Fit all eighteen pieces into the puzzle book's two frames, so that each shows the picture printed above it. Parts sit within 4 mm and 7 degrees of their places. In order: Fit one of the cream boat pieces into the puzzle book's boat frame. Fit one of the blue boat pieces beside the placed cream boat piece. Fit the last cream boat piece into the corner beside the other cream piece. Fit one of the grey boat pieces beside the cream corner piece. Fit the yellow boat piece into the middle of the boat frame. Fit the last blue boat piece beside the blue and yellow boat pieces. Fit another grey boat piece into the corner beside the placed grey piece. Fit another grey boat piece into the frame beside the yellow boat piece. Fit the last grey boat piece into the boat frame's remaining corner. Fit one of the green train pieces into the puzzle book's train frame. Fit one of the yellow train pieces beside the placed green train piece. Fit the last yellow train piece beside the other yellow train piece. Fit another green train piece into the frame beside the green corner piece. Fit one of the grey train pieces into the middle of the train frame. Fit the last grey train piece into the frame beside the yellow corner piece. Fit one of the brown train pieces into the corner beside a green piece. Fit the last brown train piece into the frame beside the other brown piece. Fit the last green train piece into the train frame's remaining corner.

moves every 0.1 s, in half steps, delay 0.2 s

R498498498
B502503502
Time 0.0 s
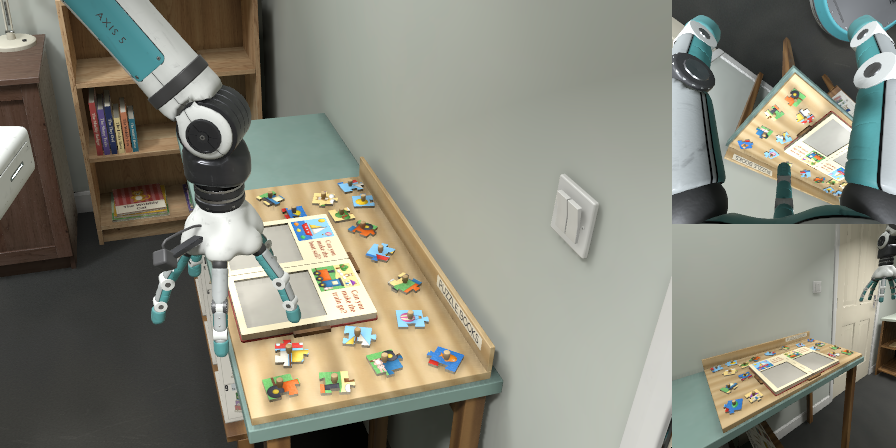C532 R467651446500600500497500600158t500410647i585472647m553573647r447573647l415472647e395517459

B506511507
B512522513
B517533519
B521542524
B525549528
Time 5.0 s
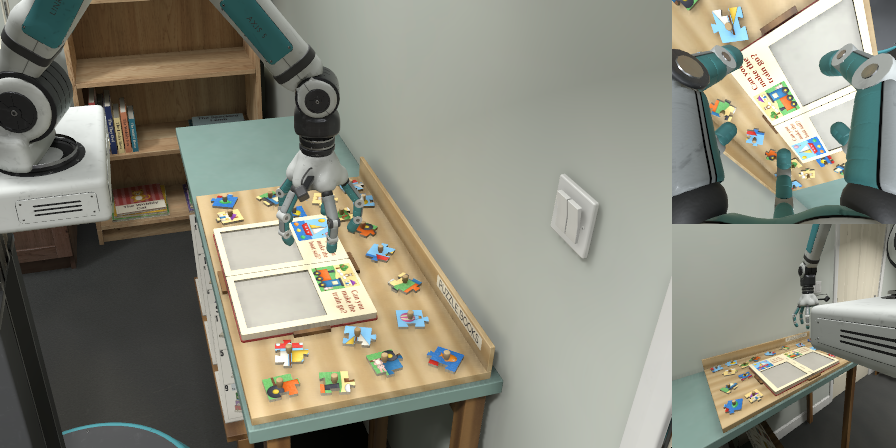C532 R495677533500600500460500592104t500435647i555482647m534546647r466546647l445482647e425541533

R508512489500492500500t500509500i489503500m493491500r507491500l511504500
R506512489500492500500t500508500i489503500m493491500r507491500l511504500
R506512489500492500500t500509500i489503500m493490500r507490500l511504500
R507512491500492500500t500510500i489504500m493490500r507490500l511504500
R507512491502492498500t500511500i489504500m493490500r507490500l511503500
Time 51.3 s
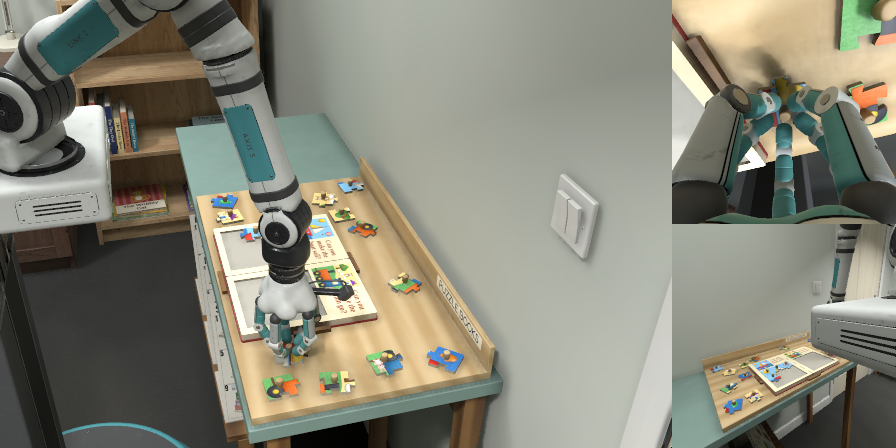C532 R483718502500600500414500448018t500483646i516495647m510514646r490514646l483495646e445561513

Rt500504500i495501500m497496500l504501500
Rt500504500i495502500m497496500r503496500l505502500
Rt500499500i498501500m500500499r501500500l505502500
R498496500t500504498i493502496m496494496r504495496l506502496
R498480500t500511493i484505488m490486489r510487489l515505489
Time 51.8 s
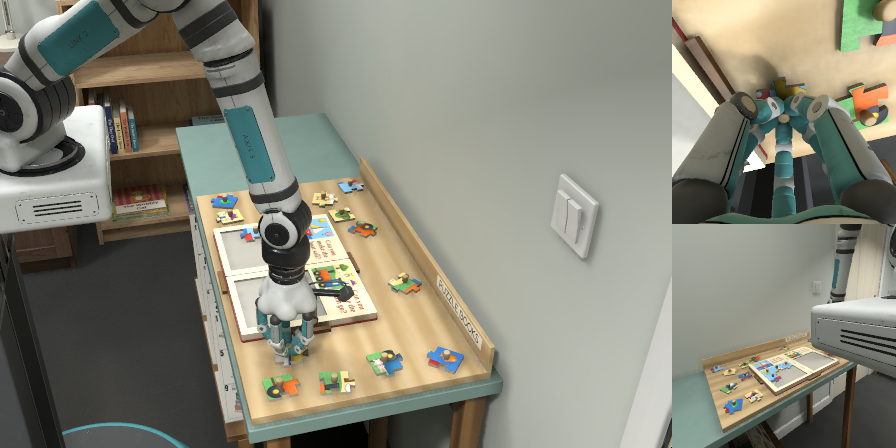C532 R483718502500600500414500448009t500488647i511496648m507510648r492511647l488496648e445561513

R498460500t500517489i476508481m485480483r514480483l523507482
R496448501500498500500t500517489i476508481m485480482r514480483l524508482
R495450507500496500500t500516490i476508483m485480483
R494468523500484500500i477508483l523507483
R489488546500470502500
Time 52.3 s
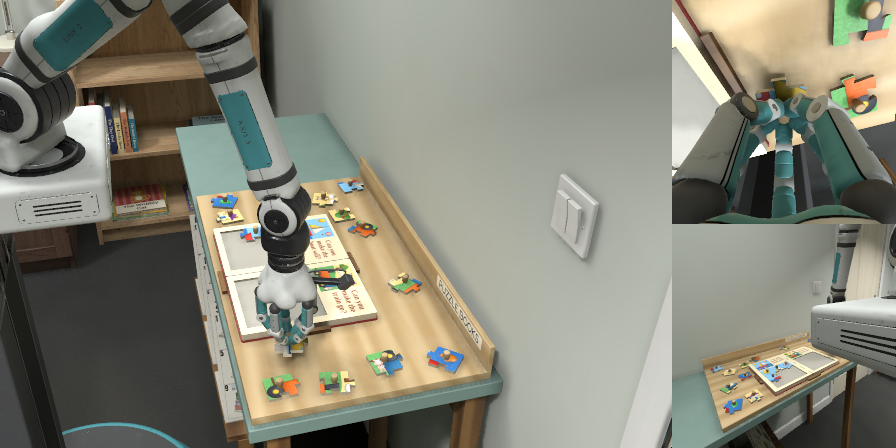C532 R483709502501600500415501447006t500489645i510497646m506509646r493509646l489496646e439554515

R482498574500454502500
R475498593500442500500
R471498606500434500500
R469498610502430500500
R470500612502428500500
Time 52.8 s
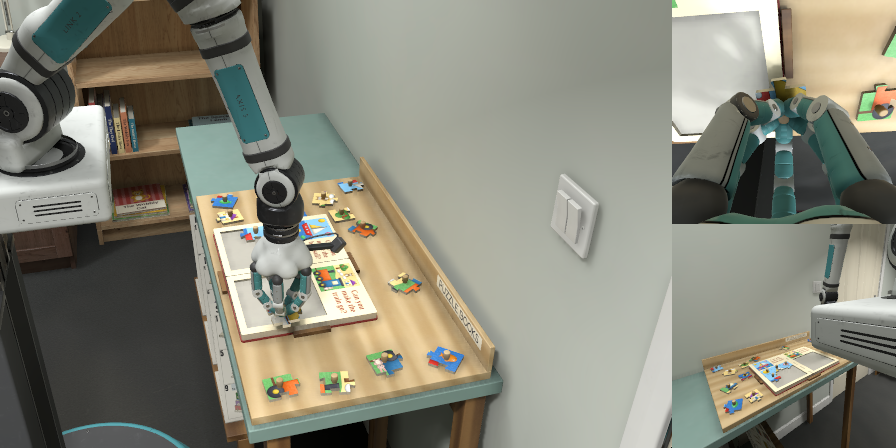C532 R478707520500600499442499418006t500489645i510497646m506509646r493509646l489496646e437550527

R472500612502428500500
R472498612502428500500
R472498612502428500500l522508484
R472498612502428500500
R473498610502430502500
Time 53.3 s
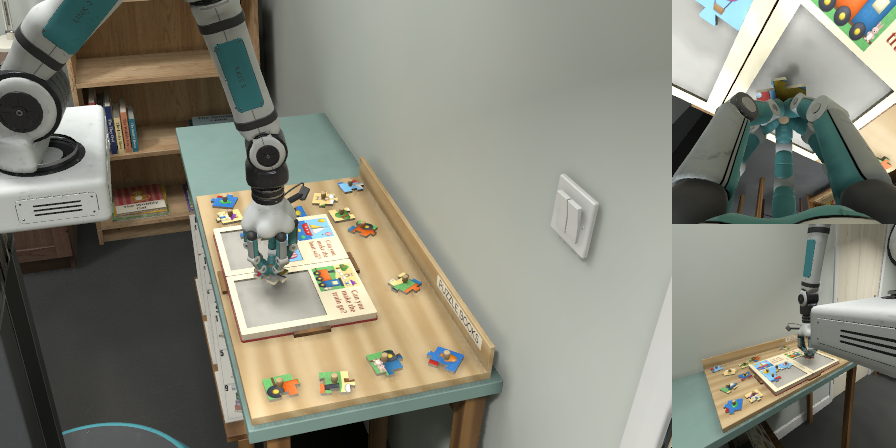C532 R471707552500600499508499400006t500489645i510497646m506509646r493509646l489496646e434549546

R476500599502436502500
R477502585502446500500
R483508559502462500500
R491514534502476502500
R496518513
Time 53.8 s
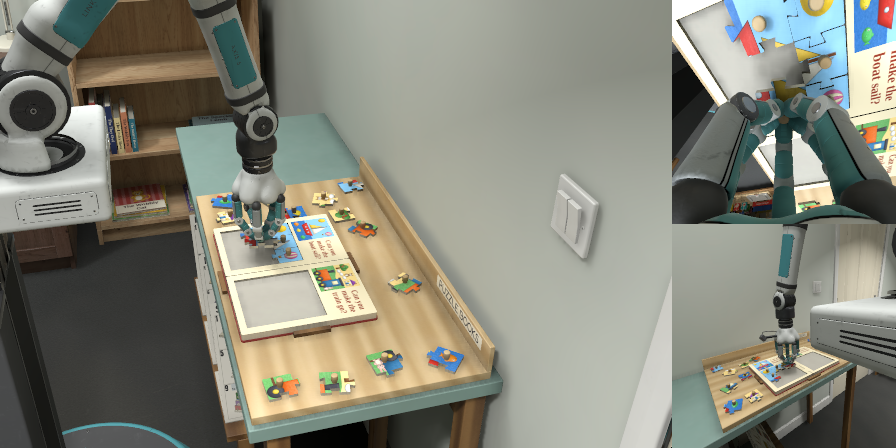C532 R464707579501600500563499422006t500489645i510497646m506509646r493509646l489497646e430550562

R498518502502498500500
R500514498
R500508498
R499504496
R497502496
